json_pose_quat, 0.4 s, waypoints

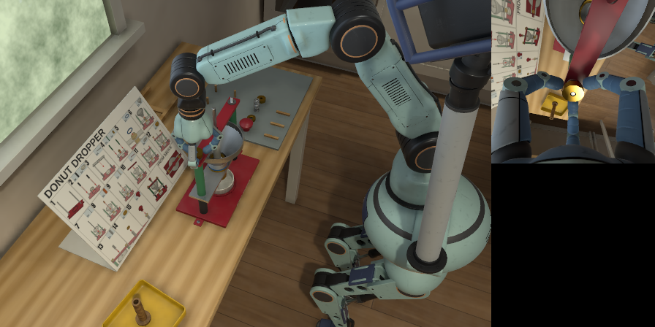R 480 207 246, 0 1 -100, -98 19 0, 33, tips 0 -25 132, 21 12 133, -21 12 133. Base. Camera 86 862 1120, 24 -60 -77, -93 -37 0
{"arm": {"position": [0.480, 0.207, 0.246], "rotation": [0.004, -0.636, 0.772, 0.006], "gripper": 0.033, "thumb": [0.000, -0.025, 0.132], "index": [0.021, 0.012, 0.133], "middle": [-0.021, 0.012, 0.133]}, "base": [0.000, 0.000, 0.000]}

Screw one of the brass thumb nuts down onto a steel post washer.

{"arm": {"position": [0.481, 0.207, 0.246], "rotation": [0.004, -0.773, 0.634, 0.003], "gripper": 0.014, "thumb": [0.000, -0.022, 0.131], "index": [0.015, 0.009, 0.130], "middle": [-0.015, 0.009, 0.130]}}
